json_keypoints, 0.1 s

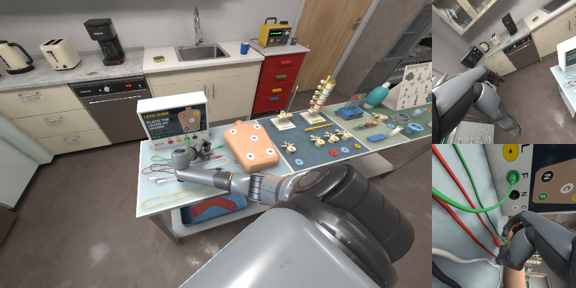R 561 -326 22, -26 -67 -70, 85 -50 17, 9, tips 17 28 108, 25 64 109, 6 44 74, -13 40 66. L 521 294 598, 0 0 -100, -100 0 0, 96, tips 17 13 122, 29 -106 123, 6 -107 125, -18 -107 121. Base. Head -36 47. Camera 114 -46 662, 55 -40 -74, -59 -81 0
{"right": {"points": [591.7, -245.1, 105.6, 548.4, -318.3, 19.7, 573.0, -332.9, 24.6], "thumb": [17.4, 28.2, 108.0], "index": [25.5, 63.6, 109.2], "middle": [5.6, 43.8, 74.4], "ring": [-13.1, 40.1, 66.4]}, "left": {"points": [521.1, 294.4, 718.3, 463.0, 294.4, 598.3, 579.0, 294.4, 598.3], "thumb": [16.9, 12.7, 121.9], "index": [29.1, -106.0, 123.5], "middle": [5.6, -106.9, 124.6], "ring": [-18.0, -107.0, 121.0]}, "base": [0.0, 0.0, 0.000], "head": [-0.625, 0.828]}

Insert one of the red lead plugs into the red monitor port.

{"right": {"points": [590.5, -245.2, 96.0, 548.8, -318.4, 9.4, 573.2, -332.6, 14.4], "thumb": [17.3, 27.6, 108.0], "index": [25.4, 63.5, 109.2], "middle": [5.6, 43.4, 74.0], "ring": [-13.1, 39.7, 66.4]}, "left": {"points": [521.2, 294.4, 718.2, 463.1, 294.4, 598.3, 579.1, 294.4, 598.2]}}
